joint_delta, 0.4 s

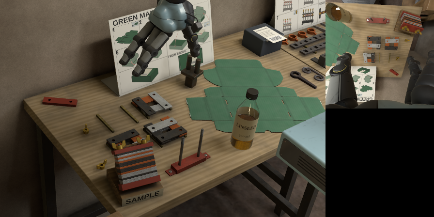R joints -4 20 35 114 -14 51 -44, 532 309 305, 0 0 -100, 0 100 0, 152, tips 0 -93 176, 30 125 157, 0 90 178, -30 125 157. Torso joints 591. Base. Camera -396 1070 1030, 62 -51 -60, -58 -81 8

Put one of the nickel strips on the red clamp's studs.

R499501499500500500500500t500500500i500500500r500500500 T466 B500500500
